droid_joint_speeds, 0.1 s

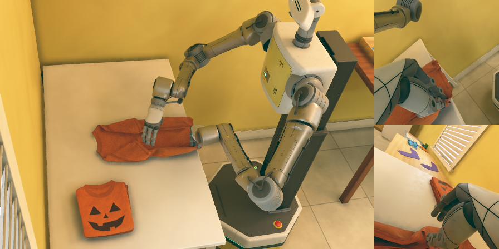R joints 39 28 -50 104 46 -51 3, 620 40 874, 11 23 -97, 45 86 25, 32, tips 15 26 134, 25 75 136, 7 75 135, -11 75 131. L joints 40 52 -69 131 61 -49 -11, 418 60 839, 0 -7 -100, 3 100 -7, 0, tips 17 -43 134, 26 -54 136, 5 -52 135, -11 -51 131. Torso joints 754. Base. Camera 932 1303 2365, -23 -65 -72, -97 21 12

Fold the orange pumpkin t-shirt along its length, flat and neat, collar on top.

[0.15, 0.07, -0.03, -0.17, 0.34, 0.07, -0.26, 0.69, 0.000, 0.000, 0.000, 0.000, 0.000, 0.000, 0.000, 0.000, 0.000, 0.000, 0.000, 0.000, 0.00, 0.00, 0.00, -0.01, 0.01, 0.00, 0.00, 1.00, 0.000, 0.000, 0.000, 0.000, 0.000, 0.000, 0.000, 0.000, 0.000, 0.000, 0.000, 0.000, 0.000, 0.000, 0.000, 0.00]
